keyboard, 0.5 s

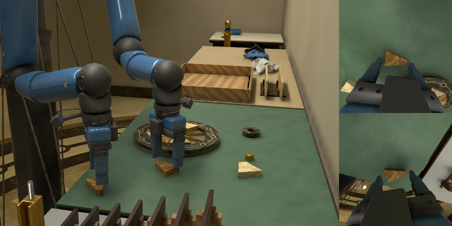R -164 438 889, 0 100 0, 31 0 -95, 75. L -2 450 997, 0 100 0, -66 0 75, 75. Base. Camera 487, 0 31 95, 100 -1 0

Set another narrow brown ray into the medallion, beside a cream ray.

L> f11 x26
